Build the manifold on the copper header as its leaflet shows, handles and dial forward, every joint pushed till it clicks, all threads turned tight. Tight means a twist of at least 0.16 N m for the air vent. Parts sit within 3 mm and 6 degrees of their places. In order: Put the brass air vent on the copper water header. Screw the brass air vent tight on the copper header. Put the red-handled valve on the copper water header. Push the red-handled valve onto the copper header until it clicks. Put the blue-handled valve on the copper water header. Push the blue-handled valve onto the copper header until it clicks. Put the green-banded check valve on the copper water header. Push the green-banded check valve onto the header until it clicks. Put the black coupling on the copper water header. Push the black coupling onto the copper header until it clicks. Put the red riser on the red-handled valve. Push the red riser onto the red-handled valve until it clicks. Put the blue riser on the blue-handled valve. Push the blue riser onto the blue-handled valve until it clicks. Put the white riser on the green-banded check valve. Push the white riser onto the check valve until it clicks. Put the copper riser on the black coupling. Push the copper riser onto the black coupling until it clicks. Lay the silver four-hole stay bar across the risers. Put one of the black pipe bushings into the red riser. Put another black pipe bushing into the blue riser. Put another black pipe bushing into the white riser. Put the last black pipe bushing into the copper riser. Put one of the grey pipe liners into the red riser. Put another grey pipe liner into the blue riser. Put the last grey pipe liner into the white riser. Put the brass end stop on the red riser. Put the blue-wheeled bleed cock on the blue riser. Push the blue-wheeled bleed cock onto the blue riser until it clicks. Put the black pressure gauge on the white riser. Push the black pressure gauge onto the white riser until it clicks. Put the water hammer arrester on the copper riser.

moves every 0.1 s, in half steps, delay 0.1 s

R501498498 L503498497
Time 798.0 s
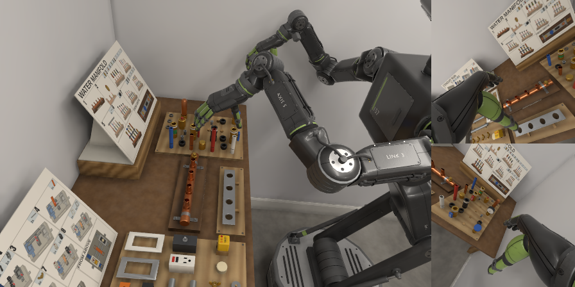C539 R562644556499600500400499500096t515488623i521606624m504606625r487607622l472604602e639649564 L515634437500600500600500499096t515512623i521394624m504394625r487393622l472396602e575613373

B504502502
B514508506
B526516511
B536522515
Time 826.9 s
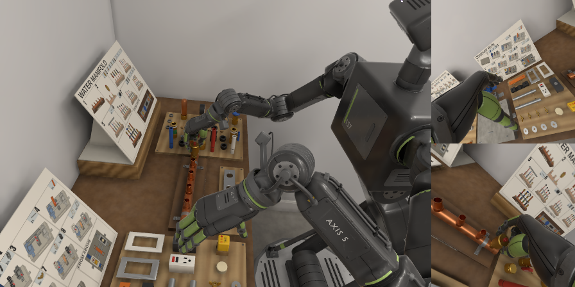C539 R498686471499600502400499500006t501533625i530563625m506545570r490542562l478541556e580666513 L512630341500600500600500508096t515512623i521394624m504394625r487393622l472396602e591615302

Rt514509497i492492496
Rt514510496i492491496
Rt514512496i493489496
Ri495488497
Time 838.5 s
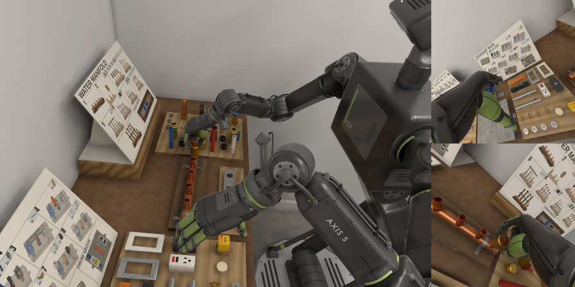C539 R498686472499600502400499500005t501533625i530562625m506545570r490542562l478541556e580667513 L512630341500600500600500508096t515512623i521394624m504394625r487393622l472396602e591615302

Rt513509497i493491496
Rt513510496i492491496
Rt513511496i492490496
Rt512513496i493489497
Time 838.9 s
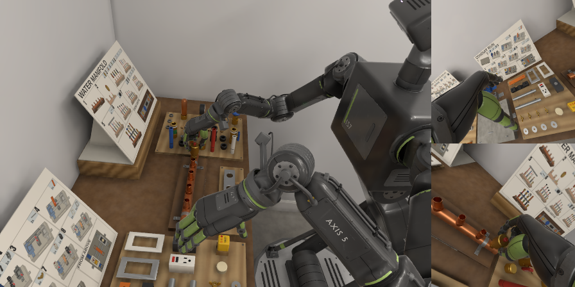C539 R498686472499600502400499500011t506529625i525566625m506545570r490542562l478541556e580667513 L512630341500600500600500508096t515512623i521394624m504394625r487393622l472396602e591615302

Rt510514496
Rt505501500i498500500
Rt503498500i499503500
Rt502496500i499504500
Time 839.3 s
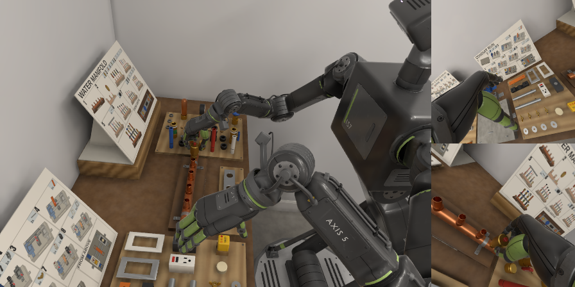C539 R498686472499600502400499500015t517527625i515569625m506545570r490542562l478541556e580667513 L512630341500600500600500508096t515512623i521394624m504394625r487393622l472396602e591615302

Rt498497500i502503500
Rt489499500i509501500
Rt483504500i516496500
Rt483508500i516493500
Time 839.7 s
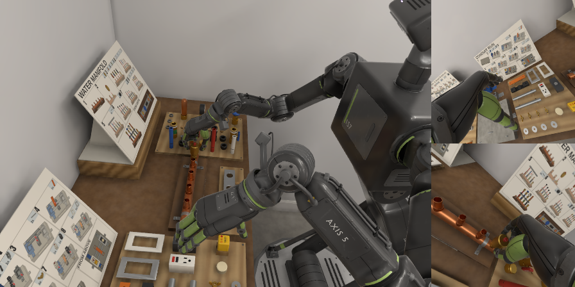C539 R498686471499600502400499500021t514523625i518573625m506545570r490542562l478541556e580667513 L512630341500600500600500508096t515512623i521394624m504394625r487393622l472396602e591615302

Rt491509499i509492499
Rt501511499i500490499
Rt508512499i494488498
Rt509512499i493488497
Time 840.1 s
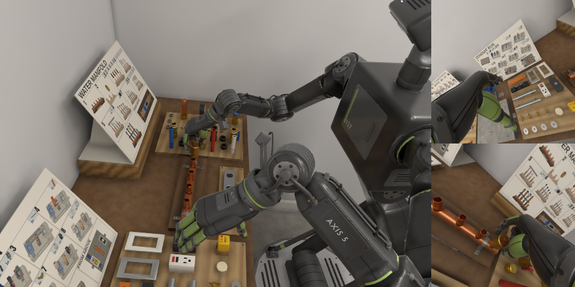C539 R498686471499600502400499500007t499533624i533564625m506545570r490542562l478541556e580667513 L512630341500600500600500508096t515512623i521394624m504394625r487393622l472396602e591615302

Rt511508499i494491497
Rt511508499i494492497
Rt512508498i493492496
Rt513509498i493492497
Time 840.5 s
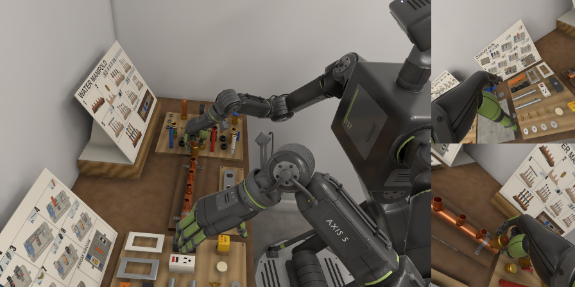C539 R498686471499600502400499500007t502532625i530563625m506545570r490542562l478541556e580667513 L512630341500600500600500508096t515512623i521394624m504394625r487393622l472396602e591615302

Rt512509497i492491497
Rt512510497i492490497
Rt512512496i493489496
Rt510513496i495488497
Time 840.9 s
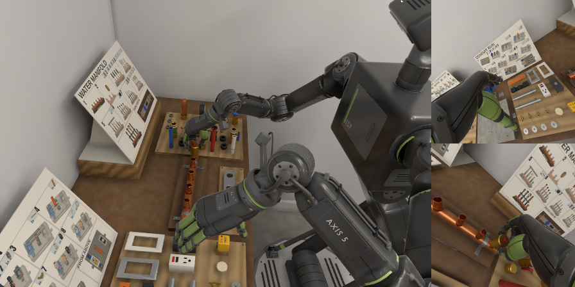C539 R498686471499600502400499500012t510529625i521567625m506545570r490542562l478541556e580667513 L512630341500600500600500508096t515512623i521394624m504394625r487393622l472396602e591615302

Rt508514496
Rt503499500i498502500
Rt501496500i499505500
Rt499496499
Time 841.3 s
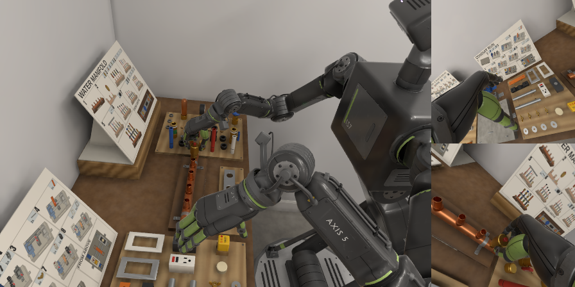C539 R498686472499600502400499500015t518527625i514569625m506545570r490542562l478541556e580667513 L512630341500600500600500508096t515512623i521394624m504394625r487393622l472396602e591615302

Rt493498499i506502499
Rt486502500i514498500
Rt482506500i517494500
Rt487508500i513492500
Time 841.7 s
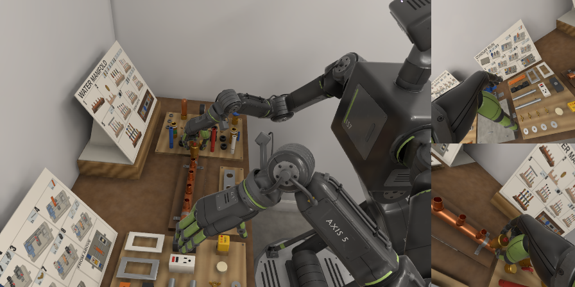C539 R498686471499600502400499500020t511524624i521572625m506545570r490542562l478541556e580667513 L512630341500600500600500508096t515512623i521394624m504394625r487393622l472396602e591615302

Rt496510500i504491499
Rt505512499i496488498
Rt509513499i492487497
Rt511508499i494491497
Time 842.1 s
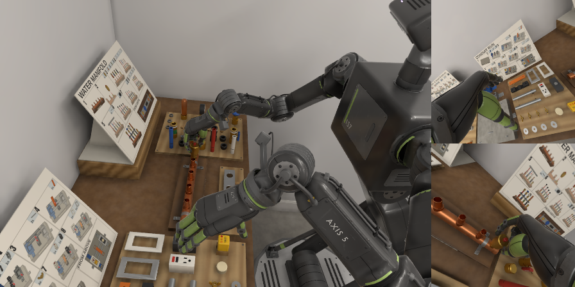C539 R498686471499600502400499500005t500533625i532562625m506545570r490542562l478541556e580667513 L512630341500600500600500508096t515512623i521394624m504394625r487393622l472396602e591615302

Rt511508499i494492497
Rt512508499i494492497
Rt513508498i493492497
Rt513509497i492491496
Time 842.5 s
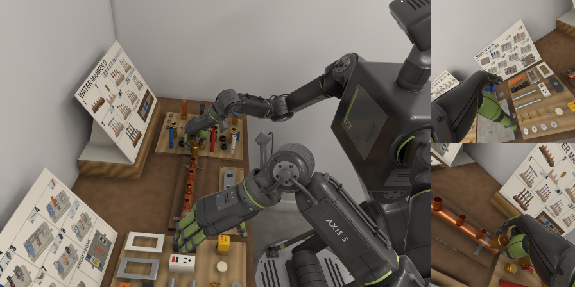C539 R498686471499600502400499500007t502532625i529564625m506545570r490542562l478541556e580667513 L512630341500600500600500508096t515512623i521394624m504394625r487393622l472396602e591615302

Rt514510496i492491496
Rt513512496i493489496
R502498502t512513496i494488497
hold
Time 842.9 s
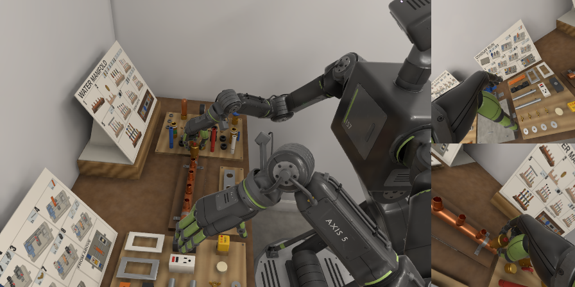C539 R498686472499600502400499500014t511527625i520568625m506545570r490542562l478541556e580667513 L512630341500600500600500508096t515512623i521394624m504394625r487393622l472396602e591615302

R502498500t504500500i497501500
Rt502497500i499504500
Rt501496500i499504500
Rt496497500i503503500
